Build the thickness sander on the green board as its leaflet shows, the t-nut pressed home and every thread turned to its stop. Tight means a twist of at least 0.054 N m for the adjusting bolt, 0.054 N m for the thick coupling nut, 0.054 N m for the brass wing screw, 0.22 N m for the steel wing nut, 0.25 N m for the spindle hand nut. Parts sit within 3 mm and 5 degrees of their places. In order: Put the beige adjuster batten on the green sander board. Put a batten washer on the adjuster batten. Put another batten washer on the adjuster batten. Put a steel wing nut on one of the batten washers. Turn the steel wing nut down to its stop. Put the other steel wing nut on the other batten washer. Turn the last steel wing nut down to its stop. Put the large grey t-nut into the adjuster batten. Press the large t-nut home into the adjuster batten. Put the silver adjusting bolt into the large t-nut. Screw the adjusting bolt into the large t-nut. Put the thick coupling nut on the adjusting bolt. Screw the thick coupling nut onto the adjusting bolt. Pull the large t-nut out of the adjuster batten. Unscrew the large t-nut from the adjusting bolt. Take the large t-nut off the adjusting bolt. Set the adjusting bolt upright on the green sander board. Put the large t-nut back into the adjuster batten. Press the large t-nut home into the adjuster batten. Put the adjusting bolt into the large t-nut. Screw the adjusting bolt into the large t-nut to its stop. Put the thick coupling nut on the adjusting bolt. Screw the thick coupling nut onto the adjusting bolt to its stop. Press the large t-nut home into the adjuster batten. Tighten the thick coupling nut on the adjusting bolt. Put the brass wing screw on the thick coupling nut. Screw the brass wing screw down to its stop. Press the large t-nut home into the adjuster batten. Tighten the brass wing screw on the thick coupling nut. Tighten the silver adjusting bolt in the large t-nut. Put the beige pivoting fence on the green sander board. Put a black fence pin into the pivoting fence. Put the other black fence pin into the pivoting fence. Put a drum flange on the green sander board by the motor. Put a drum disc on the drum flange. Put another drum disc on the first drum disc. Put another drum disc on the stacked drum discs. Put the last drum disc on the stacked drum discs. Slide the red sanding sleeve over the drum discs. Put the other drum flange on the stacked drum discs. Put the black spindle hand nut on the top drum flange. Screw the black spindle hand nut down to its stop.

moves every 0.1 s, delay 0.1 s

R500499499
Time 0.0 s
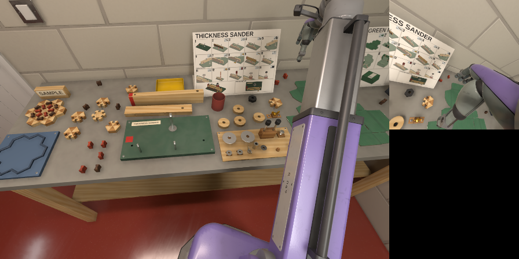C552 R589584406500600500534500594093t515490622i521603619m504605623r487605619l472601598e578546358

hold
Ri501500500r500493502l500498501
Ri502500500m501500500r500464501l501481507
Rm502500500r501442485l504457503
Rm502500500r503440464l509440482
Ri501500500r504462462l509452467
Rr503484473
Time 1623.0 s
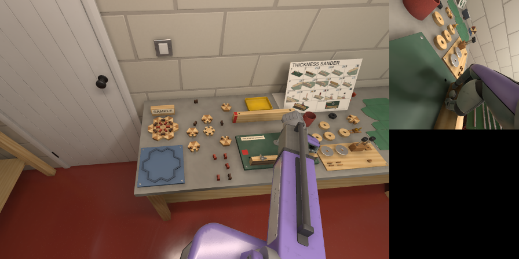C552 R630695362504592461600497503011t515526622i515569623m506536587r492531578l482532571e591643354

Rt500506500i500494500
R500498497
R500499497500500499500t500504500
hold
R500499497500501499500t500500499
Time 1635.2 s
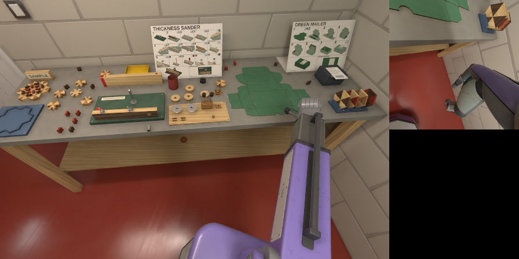C552 R620679369490590458580532551014t515524622i515571623m506536587r491531578l482532570e595623351

R442483518508460504500
R441484517508462502500
R441486516509465501500
R440487514509466500500
R440488513508468499500
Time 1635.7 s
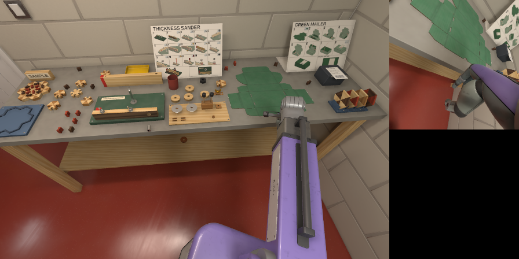C552 R592671378512595471529525593014t515524622i515571623m506536587r491531578l482532570e576616343

R440488511508469499500
R440489512508470499500
R440489513509471498500
R442491515509473498500
R442491515509474498500
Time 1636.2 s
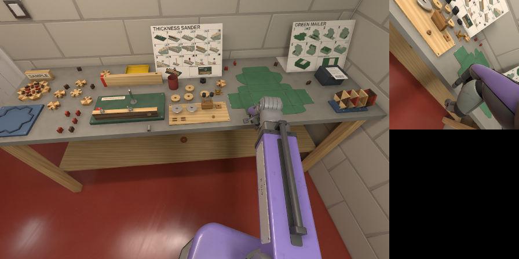C552 R562666386526596494479512597014t515524622i515571623m506536587r491531578l482532570e557614338

R442492514508475498500
R441493512508476498500
R440494510509477498500
R441494507509477498500
R440494504509477498500
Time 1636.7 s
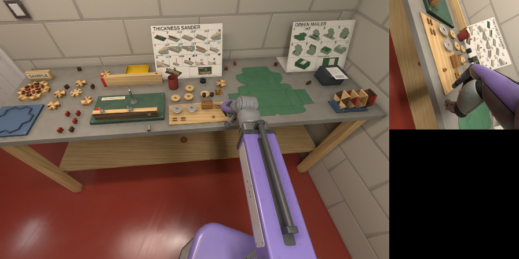C552 R533662394529594519442501581014t515524622i515571623m506536587r491531578l482532570e541614339

R440495502509478498500
R440496499509479498500
R440497497509479497500
R440498494510479497500
R440499491510479498500
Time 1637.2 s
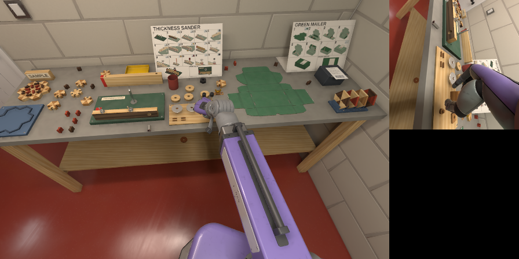C552 R503660395523588542416496554014t515524622i515571623m506536587r491531578l482532570e524615337

R441499488510480498500
R441500486510480498500
R441502484511480498500
R443504482511481498500
R444506480511481497500
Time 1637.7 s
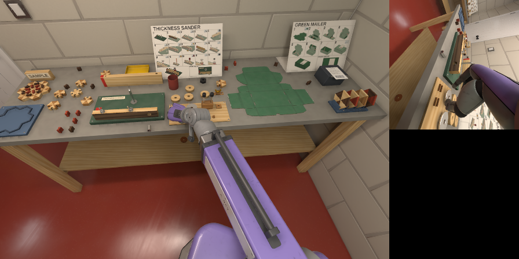C552 R473660390509577563403494522014t515524622i515571623m506536587r491531578l482532570e507619332

R443508480512481497500
R444512483512482497500
R446517487511484497500
R456522492506488497500
R468525495501492498500
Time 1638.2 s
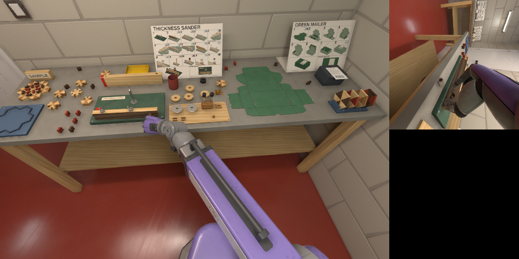C552 R445666383494564577400499493014t515524622i515571623m506536587r491531578l482532570e491627327

R483517498
hold
R500500499
hold
hold
hold
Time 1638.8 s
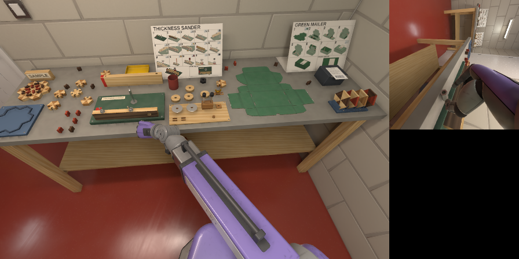C552 R438672382491564576401500488014t515524622i515571623m506536587r491531578l482532570e484633329

hold
hold
R502498500
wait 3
R500504504500500502500
R500509507499499503500
